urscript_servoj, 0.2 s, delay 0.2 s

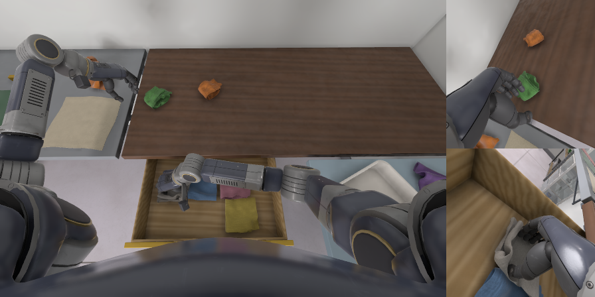R joints -9 31 -76 72 40 -48 -16, 271 193 695, 0 -5 -100, -1 100 -5, 59, tips 15 10 124, 21 84 125, 4 84 125, -13 84 122, -28 86 110. L joints 59 62 -60 70 79 -78 -46, 560 342 922, 0 -1 -100, -70 71 -1, 41, tips 15 -19 125, 21 -74 125, 4 -75 125, -13 -75 121, -28 -77 109. Torso joints 572. Base. Head 0 63. Camera 96 2 1413, 45 0 -89, 0 -100 0
servoj([-0.1501, 0.5445, -1.3346, 1.2644, 0.6928, -0.8452, -0.2880]) # right
rq_move(97) # right
set_thumb([0.015, 0.010, 0.124]) # right
set_index([0.021, 0.084, 0.125]) # right
set_middle([0.004, 0.084, 0.125]) # right
set_ring([-0.013, 0.084, 0.122]) # right
set_little([-0.028, 0.086, 0.110]) # right
servoj([1.0252, 1.0804, -1.0465, 1.2234, 1.3780, -1.3699, -0.8006]) # left
rq_move(147) # left
set_thumb([0.015, -0.019, 0.125]) # left
set_index([0.021, -0.074, 0.125]) # left
set_middle([0.004, -0.075, 0.125]) # left
set_ring([-0.013, -0.075, 0.121]) # left
set_little([-0.028, -0.077, 0.109]) # left
set_torso([0.572])
set_base([0.000, 0.000, 0.0000])
set_head([0.0014, 1.1010])

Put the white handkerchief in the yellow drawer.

servoj([-0.1438, 0.5497, -1.3258, 1.2977, 0.6872, -0.8683, -0.2703]) # right
rq_move(96) # right
set_thumb([0.015, 0.009, 0.124]) # right
rq_move(148) # left
set_index([0.021, -0.075, 0.125]) # left
set_little([-0.028, -0.076, 0.109]) # left
set_head([-0.0002, 1.1008])
